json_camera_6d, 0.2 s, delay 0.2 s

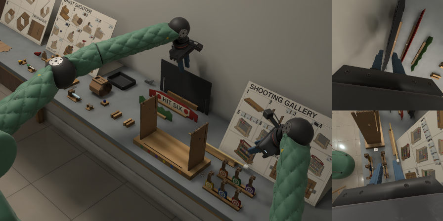R 295 121 1419, -41 27 87, 67 -55 49, 29. L 80 -189 1865, 13 68 72, -66 60 -44, 25. Base. Camera 1124, 4 -81 -58
{"right": {"position": [0.295, 0.121, 1.419], "rotation": [-0.618, -0.785, -0.042, 0.672, -0.555, 0.491], "gripper": 0.029}, "left": {"position": [0.080, -0.189, 1.865], "rotation": [0.736, 0.420, -0.532, -0.664, 0.602, -0.443], "gripper": 0.025}, "base": [0.000, 0.000, 0.000]}

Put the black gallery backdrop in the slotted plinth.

{"right": {"position": [0.295, 0.121, 1.419], "rotation": [-0.618, -0.785, -0.042, 0.672, -0.555, 0.491], "gripper": 0.029}, "left": {"position": [0.084, -0.171, 1.884], "rotation": [0.735, 0.420, -0.532, -0.664, 0.602, -0.442], "gripper": 0.025}, "base": [0.000, 0.000, 0.000]}
